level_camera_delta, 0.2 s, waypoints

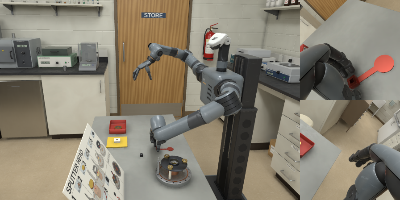R -47 391 1618, -1 100 1, -99 0 -10, 96, tips 17 -13 122, 29 106 123, 6 107 125, -18 107 121. L 53 663 1119, -1 100 1, 8 1 -100, 36, tips 16 -21 123, 26 -73 125, 6 -73 124, -13 -40 67. Base. Camera 681, 1 33 95, 100 -2 0

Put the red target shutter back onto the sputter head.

R500501500 L500504500500500500499t500500500i500500500m500501500r500500500 B500500500
